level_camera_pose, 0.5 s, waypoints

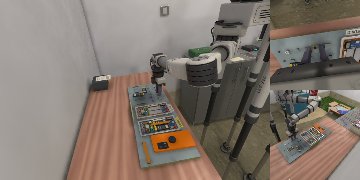R 101 508 762, 0 100 0, 21 0 -98, 26. Base. Camera 544, -6 53 85, 99 11 0
R525627440500600500521500402026 B500500500

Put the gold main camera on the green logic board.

R525627440500600500521500402010
